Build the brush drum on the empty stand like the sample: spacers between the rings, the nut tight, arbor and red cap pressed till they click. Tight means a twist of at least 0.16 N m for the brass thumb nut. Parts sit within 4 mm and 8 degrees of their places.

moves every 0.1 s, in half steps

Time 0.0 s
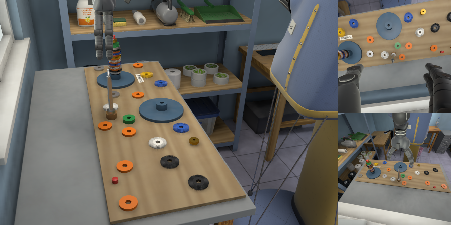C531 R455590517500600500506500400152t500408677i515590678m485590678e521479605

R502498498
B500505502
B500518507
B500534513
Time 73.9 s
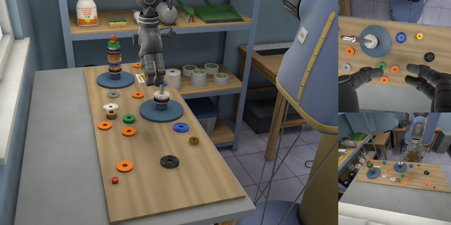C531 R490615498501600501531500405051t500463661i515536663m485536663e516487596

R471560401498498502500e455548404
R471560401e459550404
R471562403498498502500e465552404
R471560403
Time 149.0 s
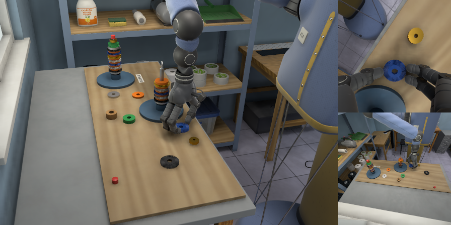C531 R518660502499600500435500424050t500463661i515535662m485535663e500522595

Ri500496498m500496498
R502500498t500496506i500496499m500501500
Rt500501504i500499500m500499500
Rt500503503
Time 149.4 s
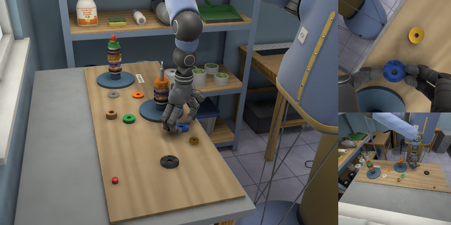C531 R518660502500600500435500424049t500461663i515533661m485534661e499522595

Rt500505498i500498499m500496498
Rt500506496i500497499m500496498
Rt500507495i500496499m500495498
R502494498i500496499
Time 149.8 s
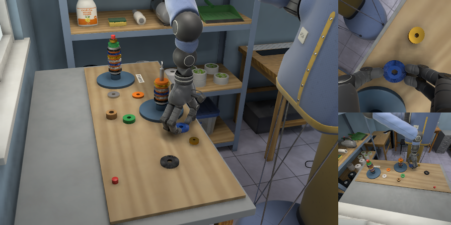C531 R518661502500600500435500424047t500463661i515533660m485533660e499522595

R502482500t500507497i500495499m500495499
R502466500500498500500m500494498
R502450500500494500500t500507498i500494498
R500426502500482500500e523446519
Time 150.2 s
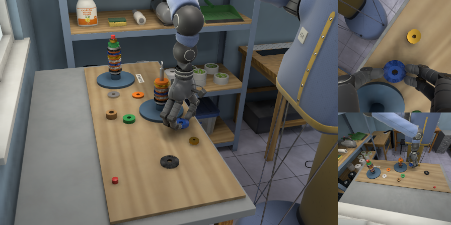C531 R518655502500600500436500423047t500464660i515533661m485533661e501519597

R498406506502472500500t500508497i500493497m500492497e531430524
R496392506502466500500e538424530
R498392508500462500500e540430534
R496394508500460500500t500509497i500492497m500491497e542432536
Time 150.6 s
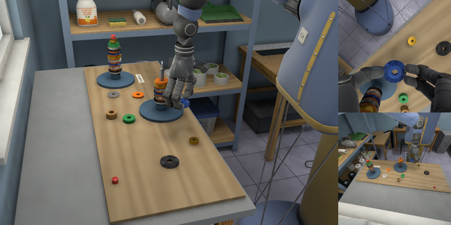C531 R517634504499600500456499410047t500464660i515533661m485533661e508503603

R495398512502462500500e542438534
R489408519502462500500e542446538
R485416525502462500500e540454544
R480430537502462498500e539466550
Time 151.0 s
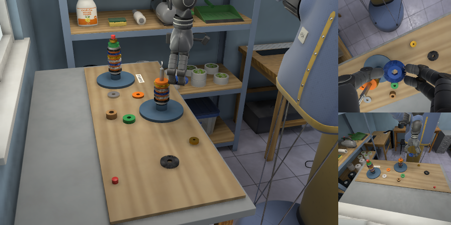C531 R515615508499600500483500402046t500464660i515533661m485533661e517490611

R474442545502462498500e539474556
R467454556500462500500e537484560
R463466564502464500500e533492562
R462478570502466500500e531500560
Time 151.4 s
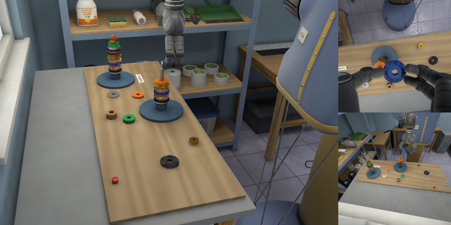C531 R507605520500600500510499400046t500464660i515533661m485533661e525486623

R462490568502468500500e527506557
R469500554502474502500e516510543
R480510535502484502500e506512528
R493512514e499512512
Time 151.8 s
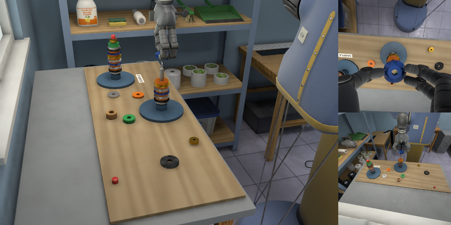C531 R500605531500600500528500404046t500464660i515533661m485533661e529487633

R500506502502498500500e498506506
hold
R502498498
hold
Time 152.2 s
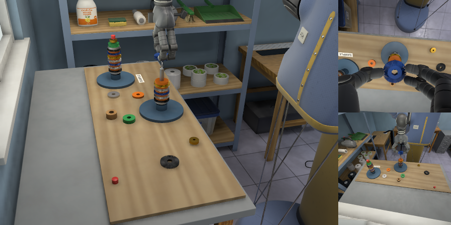C531 R500606532500600501529500404046t500464660i515533661m485533661e529488633

hold
R504508498494500498500
R504520498488500497500
R502536500488500497500
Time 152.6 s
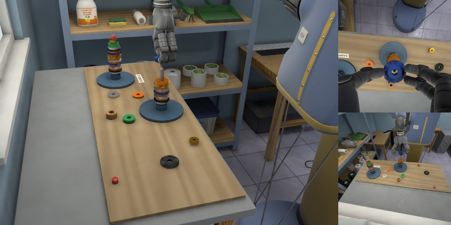C531 R500609532502600496529495404046t500464660i515533661m485533661e529491636

R502544500492500498500
R502540498
R502530496e490518503
R502532496504500502500e488508493
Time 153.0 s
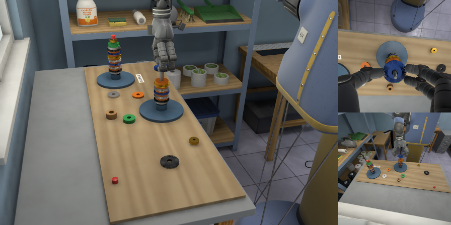C531 R500618532503600493529493405046t500464660i515533661m485533661e526497638

R504540498506500504500
R502546498508500504500
R502544498508500504500
R502528498506500504500
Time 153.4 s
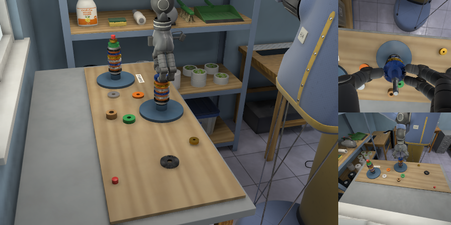C531 R500627532501600499529499404046t500464660i515533661m485533661e521500633

R502510498
hold
hold
hold
Rt500507498i500494498m500494498
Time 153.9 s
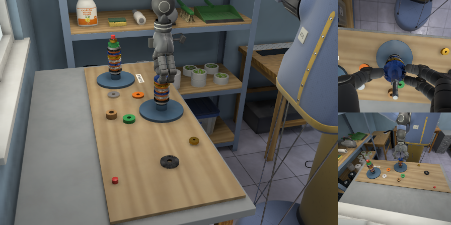C531 R500628532500600499529499404046t500464660i515533661m485533661e521500632

R504496498t500502499i500498499m500498499
Rt500499501i500501500m500501500
R502492498t500498504i500502500m500502500
R502474498
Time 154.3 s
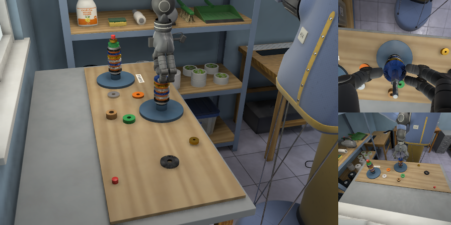C531 R500627532500600499529500404050t500462662i515534661m485534661e521500632

R504452498e518474505
R504424498t500501498i500502502m500502502e528460504
R500402502502502500500e537452510
R489404517502510500500e539460522
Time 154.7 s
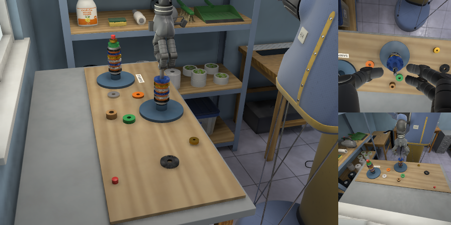C531 R500611533500600500528500404051t500463662i515536662m485537662e526492633

R474424533500520500500e538476532
R461462550500530498500m500499500e526500541
R453496559500536498500
R453520561502538500500
